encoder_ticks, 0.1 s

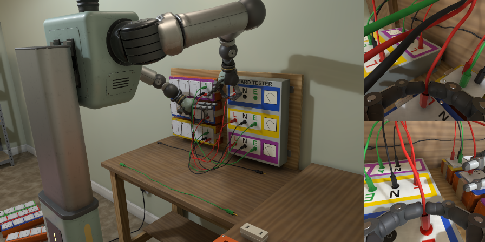R joints 103 25 -109 86 -61 4 61, 651 -87 319, 25 18 -95, -5 98 17, 1, tips 0 -11 128, 23 100 132, 0 8 130, -23 99 132. L joints 79 38 -113 81 -12 18 55, 651 62 197, 27 -74 -62, 2 64 -76, 2, tips 0 13 128, 23 -100 132, 0 -6 130, -23 -98 133. Torso joints 892. Base. Camera -456 -908 626, 67 69 -28, 70 -71 -6
3218,2334,810,3030,1350,2097,2743,1,0,-11,128,23,100,132,0,8,130,-23,99,132,2946,2481,768,2966,1912,2253,2679,2,0,13,128,23,-100,132,0,-6,130,-23,-98,133,892,0,0,2048

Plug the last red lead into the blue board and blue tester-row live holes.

3218,2334,810,3030,1350,2097,2743,0,0,0,121,23,94,137,0,-11,117,-23,93,137,2946,2481,768,2966,1912,2253,2679,0,0,5,125,23,-92,138,0,4,123,-23,-91,138,892,0,0,2048
